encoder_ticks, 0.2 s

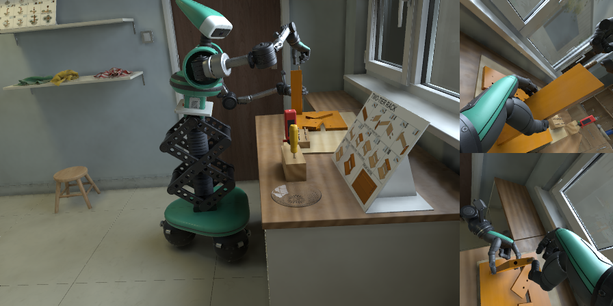R joints 108 23 -78 88 80 -72 27, 566 49 1039, 1 1 -100, 77 64 1, 5, tips 17 32 106, 18 62 108, 7 43 74, -10 41 66, -22 39 60. L joints 26 12 -3 89 96 -65 15, 551 58 892, -23 -97 -1, -97 23 0, 54, tips 15 -10 124, 23 -79 125, 6 -80 125, -10 -43 56, -22 -42 51. Torso joints 189. Base. Camera 184 -1836 1291, -2 93 -36, 100 -1 -9
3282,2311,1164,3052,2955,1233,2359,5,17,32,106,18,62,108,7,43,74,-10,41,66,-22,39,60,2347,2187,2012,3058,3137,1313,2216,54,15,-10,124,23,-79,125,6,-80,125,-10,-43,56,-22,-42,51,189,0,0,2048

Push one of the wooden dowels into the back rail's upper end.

3282,2311,1164,3052,2955,1233,2359,5,17,32,106,17,61,107,6,44,74,-10,41,66,-21,39,60,2347,2188,2013,3059,3137,1313,2216,39,18,-42,118,22,-65,123,5,-65,121,-11,-42,56,-22,-42,51,189,0,0,2048
